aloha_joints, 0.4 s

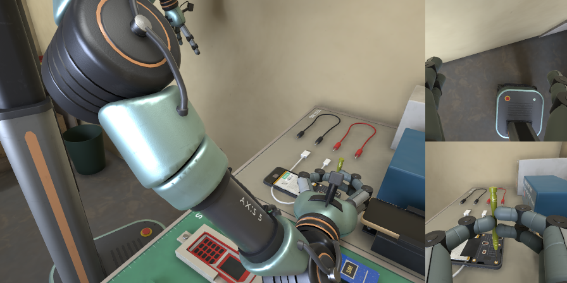R joints -29 45 54 -1 73 128, 341 -513 82, 90 43 -2, 44 -90 1, 0, tips 0 -10 130, 12 6 131, -12 7 131. L joints -4 2 129 1 -103 91, 440 241 160, 37 0 -93, 0 -100 0, 126, tips 0 75 145, 12 -74 147, -12 -74 147. Torso joints 794. Base. Camera -73 -733 398, 47 72 -51, 84 -54 0
[-0.073, 0.028, 2.257, 0.023, -1.803, 1.587, 1.00, 0.000, 0.075, 0.145, 0.012, -0.074, 0.147, -0.012, -0.074, 0.147, -0.498, 0.792, 0.947, -0.012, 1.266, 2.239, 0.00, 0.000, -0.010, 0.130, 0.012, 0.006, 0.131, -0.012, 0.007, 0.131, 0.794, 0.000, 0.000, 0.000]

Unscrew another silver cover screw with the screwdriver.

[-0.073, 0.031, 2.256, 0.026, -1.802, 1.590, 1.00, 0.000, 0.075, 0.145, 0.012, -0.074, 0.147, -0.012, -0.074, 0.147, -0.739, 0.755, 1.333, 0.541, 0.924, 1.803, 0.00, 0.000, 0.006, 0.121, 0.012, -0.012, 0.116, -0.012, -0.012, 0.115, 0.794, 0.000, 0.000, 0.000]
